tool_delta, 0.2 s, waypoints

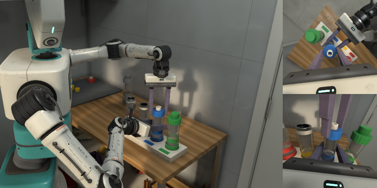R 103 600 1087, 69 30 66, 70 0 -72, 51. L 95 524 1079, 0 100 -2, -99 0 -11, 56. Camera 1547, 1 38 92, 100 -4 0

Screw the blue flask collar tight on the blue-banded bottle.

R499501499500500500487 L501500500499499593488
